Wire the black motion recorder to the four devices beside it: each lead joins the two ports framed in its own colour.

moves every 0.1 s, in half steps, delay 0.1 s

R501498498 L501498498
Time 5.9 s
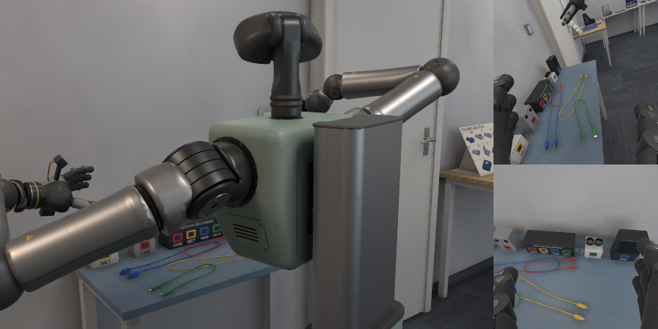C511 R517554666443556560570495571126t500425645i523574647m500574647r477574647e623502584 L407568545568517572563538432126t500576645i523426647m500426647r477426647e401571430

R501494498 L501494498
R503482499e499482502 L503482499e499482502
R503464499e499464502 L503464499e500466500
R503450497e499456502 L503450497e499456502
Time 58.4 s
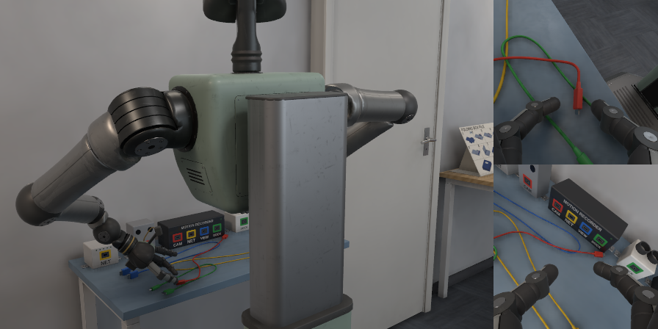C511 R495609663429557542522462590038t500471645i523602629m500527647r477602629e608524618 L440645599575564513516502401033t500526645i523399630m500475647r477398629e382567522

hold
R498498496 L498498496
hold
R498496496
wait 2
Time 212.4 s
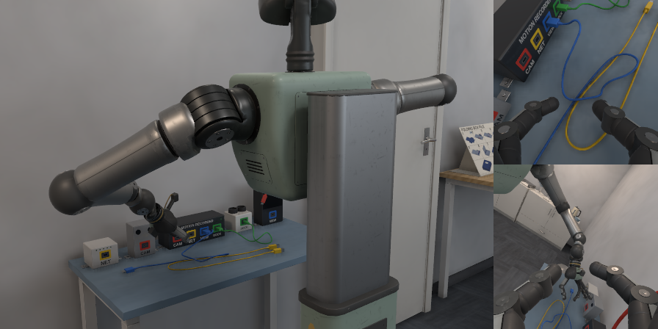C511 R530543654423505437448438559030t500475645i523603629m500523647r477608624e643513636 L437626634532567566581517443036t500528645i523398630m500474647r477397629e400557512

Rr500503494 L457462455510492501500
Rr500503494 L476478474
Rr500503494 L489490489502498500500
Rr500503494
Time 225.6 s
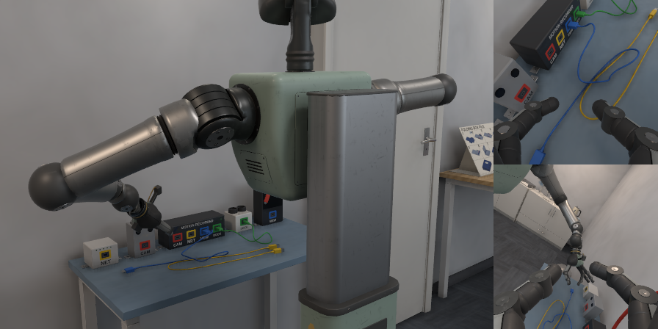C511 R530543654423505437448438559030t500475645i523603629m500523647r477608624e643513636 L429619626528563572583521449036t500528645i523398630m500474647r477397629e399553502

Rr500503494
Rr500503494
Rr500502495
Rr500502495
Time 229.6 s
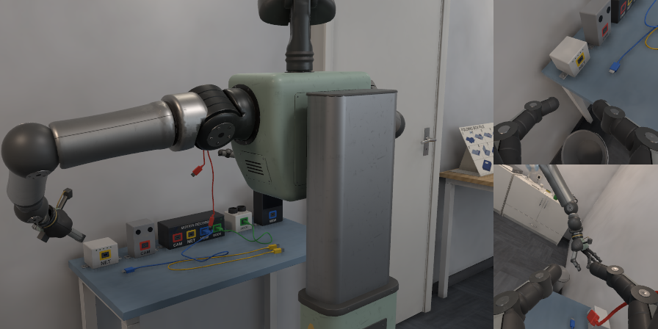C511 R472551607417512445450440562030t500475645i523603629m500523647r477608624e605547661 L372609587507559581590531470036t500528645i523398630m500474647r477397629e403529472

R428520440502506496500r500502495e400544519
R430520441500506496500r500503494e397546508
R430524441500506496500r500503494e396546500
R430524441500508496500r500503494
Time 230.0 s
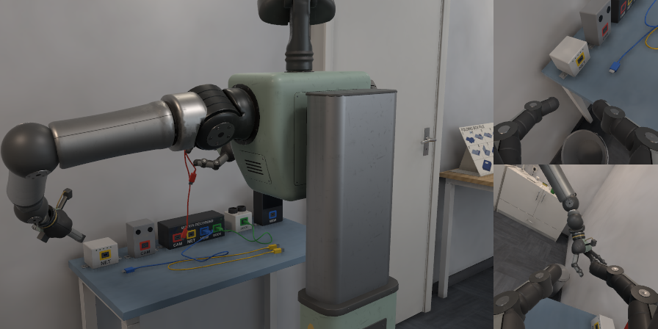C511 R456556594416514448450442564030t500475645i523603629m500523647r477607624e583557663 L372609587507559581590531470036t500528645i523398630m500474647r477397629e403529472

R434522445502508496500r500503494
R440522447502506496500r500503494
R447520456500504496500r500503494
R453518460500504498500r500503494e431520479
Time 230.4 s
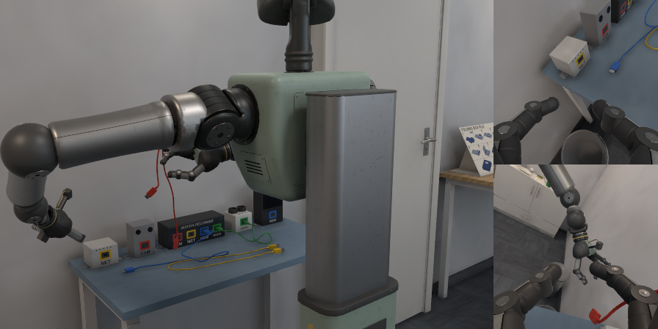C511 R441561582414517452452443566030t500475645i523603629m500523647r477607624e563565659 L372609587507558581590531470036t500528645i523398630m500474647r477397629e403529472

R458514467500504498500r500503493
R466512469500504498500r500501497
R472510474500504498500r500499500
R479508480r500498500
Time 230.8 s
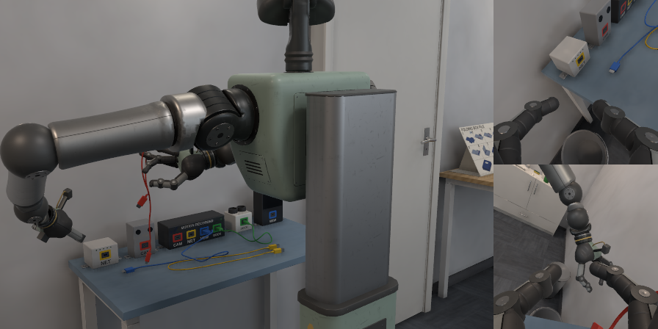C511 R432565575413519454452444568030t500475645i523603629m500523647r477607625e553568654 L372609587507558581590531470036t500528645i523398630m500474647r477397629e403529472

R485506487r500499499
R493502491r500501497
R498500496r500502496
Rr500504494
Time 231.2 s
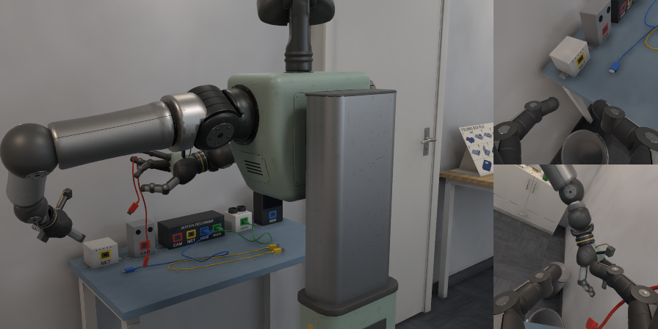C511 R428566573413519455453444568030t500475645i523603629m500523647r477601630e550569653 L372609587507558581590531470036t500528645i523398630m500474647r477397629e403529472

Rr500505492
Rr500506491
Rr500507490
Rr500507490
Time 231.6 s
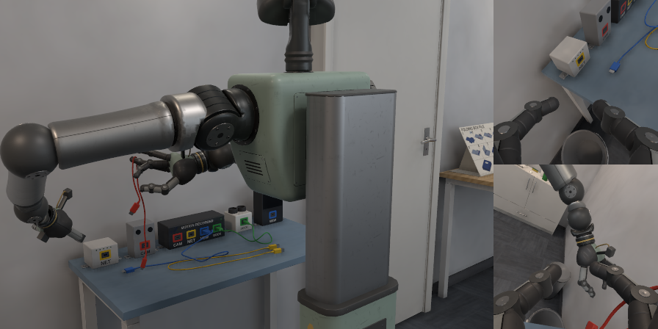C511 R428566573413519455453444568030t500475645i523603629m500523647r477603629e550569652 L372609587507558581590531470036t500528645i523398630m500474647r477397629e403529472

Rr500507490
R504498500r500506490 L504498500
Rr500506491
R504498500r500505491
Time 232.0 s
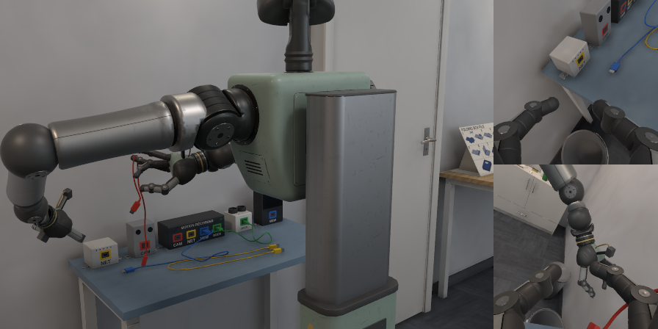C511 R428566573413519455453444568030t500475645i523603629m500523647r477607624e550569653 L372609587507558581590531470036t500528645i523398630m500474647r477397629e403529472

Rr500504492 L504496500
Rr500504493
Rr500503494
Rr500503494
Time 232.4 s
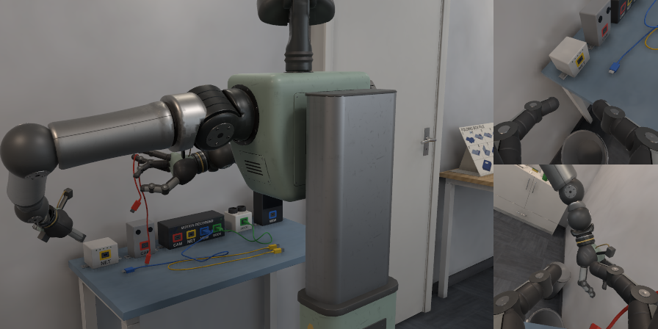C511 R428566573413519455453444568030t500475645i523603629m500523647r477609622e550569653 L372609588507558581590531470036t500528645i523398630m500474647r477397629e403529472

Rr500502494
Rr500502495
Rr500502495
Rr500502495
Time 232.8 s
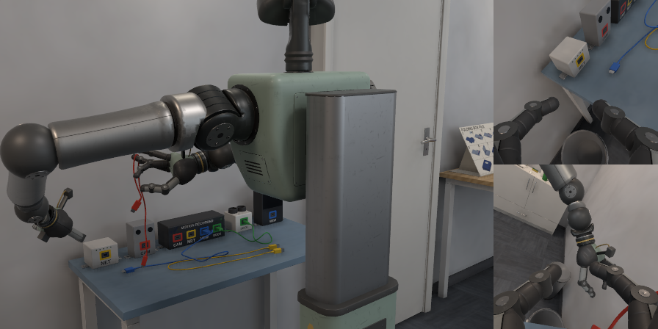C511 R428566573413519455453444568030t500475645i523603629m500523647r477609623e550569653 L372609588507558581590531470036t500528645i523398630m500474647r477397629e403529472

Rr500502495
Rr500502495
Rr500503494
Rr500503494
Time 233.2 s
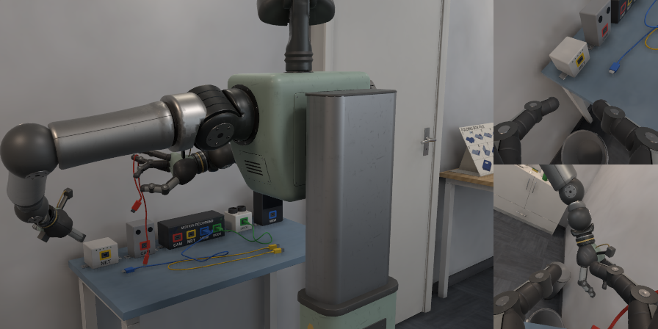C511 R428566573413519455453444568030t500475645i523603629m500523647r477608624e550569653 L372609588507558581590531470036t500528645i523398630m500474647r477397629e403529472

Rr500503494
Rr500503494
Rr500503494
Rr500503494
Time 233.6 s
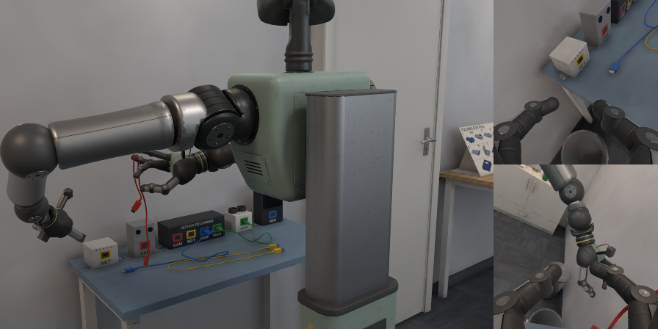C511 R428566573413519455453444568030t500475645i523603629m500523647r477608624e550569653 L372609588507558581590531470036t500528645i523398630m500474647r477397629e403529472

Rr500503494
Rr500503494
Rr500503494
Rr500503494
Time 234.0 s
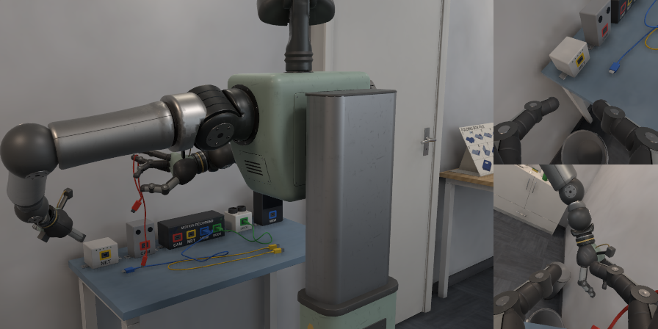C511 R428566573413519455453444568030t500475645i523603629m500523647r477608624e550569653 L372609588507558581590531470036t500528645i523398630m500474647r477397629e403529472

Rr500503494
Rr500503494
Rr500503494
Rr500503493
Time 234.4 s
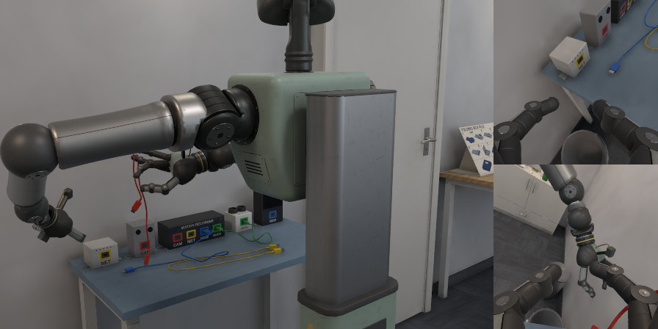C511 R428566573413519455453444568030t500475645i523603629m500523647r477608624e550569653 L372609588507558581590531470036t500528645i523398630m500474647r477397629e403529472

Rr500503493
Rr500503493
Rr500503494
Rr500503494
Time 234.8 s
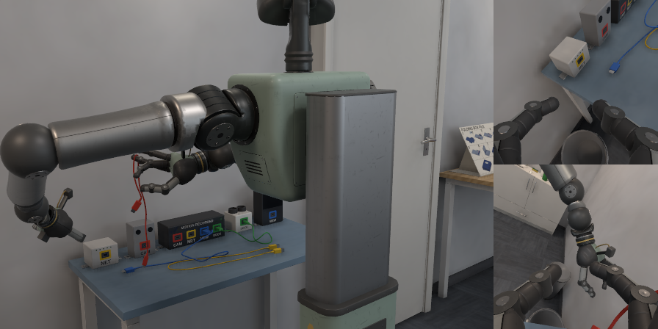C511 R428566573413519455453444568030t500475645i523603629m500523647r477608624e550569653 L372609588507558581590531470036t500528645i523398630m500474647r477397629e403529472

Rr500503494
Rr500503494
Rr500503494
Rr500503494
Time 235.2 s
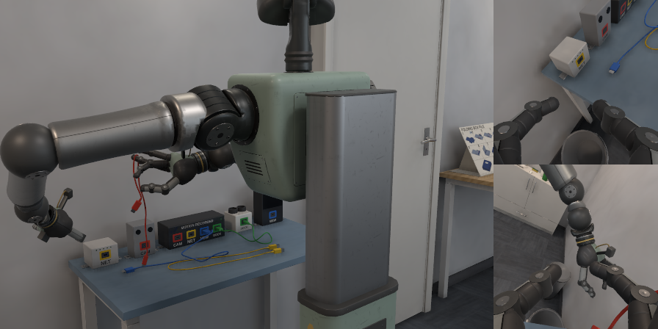C511 R428566573413519455453444568030t500475645i523603629m500523647r477608624e550569653 L372609588507558581590531470036t500528645i523398630m500474647r477397629e403529472

Rr500503494
Rr500503494
Rr500503494
Rr500503494
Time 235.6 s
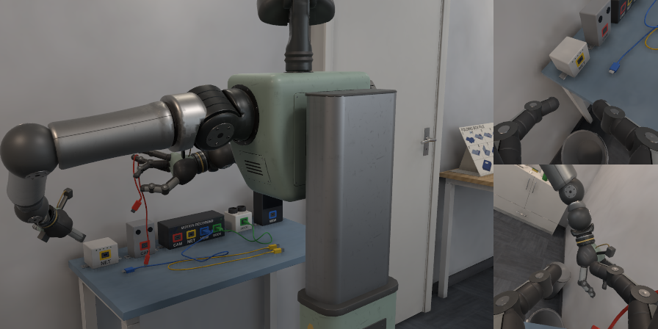C511 R428566573413519455453444568030t500475645i523603629m500523647r477608624e550569653 L372609588507558581590531470036t500528645i523398630m500474647r477397629e403529472

Rr500503494
Rr500503494
Rr500503494
Rr500503494
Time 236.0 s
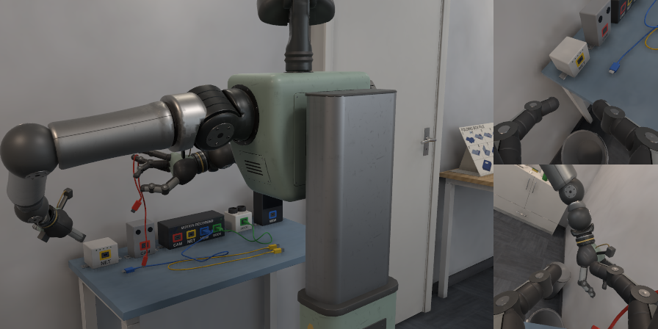C511 R428566573413519455453444568030t500475645i523603629m500523647r477608624e550569653 L372609588507558581590531470036t500528645i523398630m500474647r477397629e403529472

Rr500503494
Rr500503494
Rr500503494
Rr500503494
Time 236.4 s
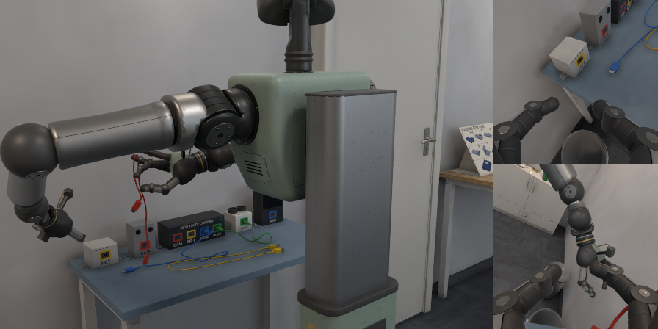C511 R428566573413519455453444568030t500475645i523603629m500523647r477608624e550569653 L372609588507558581590531470036t500528645i523398630m500474647r477397629e403529472

Rr500503494
Rr500503494
Rr500503494
Rr500503494
